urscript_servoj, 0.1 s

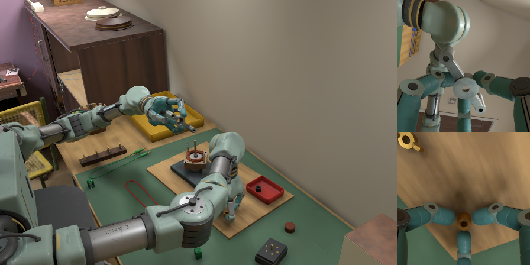R joints 84 5 -83 58 -136 113 -120, 602 -15 14, 0 0 -100, 72 -69 0, 24, tips 0 -20 132, 17 10 133, -17 10 133. L joints 53 50 -36 105 -55 50 -21, 518 118 288, 21 -97 9, 71 21 67, 24, tips 0 22 146, 16 -9 146, -18 -9 145. Torso joints 258. Base. Camera 201 -777 804, 34 79 -51, 91 -41 -4
servoj([1.4623, 0.0890, -1.4454, 1.0148, -2.3665, 1.9651, -2.1030]) # right
rq_move(212) # right
set_thumb([0.000, -0.020, 0.132]) # right
set_index([0.017, 0.010, 0.133]) # right
set_middle([-0.017, 0.010, 0.133]) # right
servoj([0.9223, 0.8753, -0.6366, 1.8364, -0.9607, 0.8647, -0.3632]) # left
rq_move(211) # left
set_thumb([0.000, 0.022, 0.146]) # left
set_index([0.016, -0.009, 0.146]) # left
set_middle([-0.018, -0.009, 0.145]) # left
set_torso([0.258])
set_base([0.000, 0.000, 0.0000])

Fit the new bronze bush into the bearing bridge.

rq_move(226) # right
set_thumb([0.000, -0.015, 0.132]) # right
set_index([0.013, 0.008, 0.133]) # right
set_middle([-0.013, 0.007, 0.133]) # right
rq_move(238) # left
set_thumb([0.000, -0.009, 0.127]) # left
set_index([-0.010, 0.011, 0.127]) # left
set_middle([0.008, 0.013, 0.124]) # left
set_base([0.000, 0.000, 0.0001])
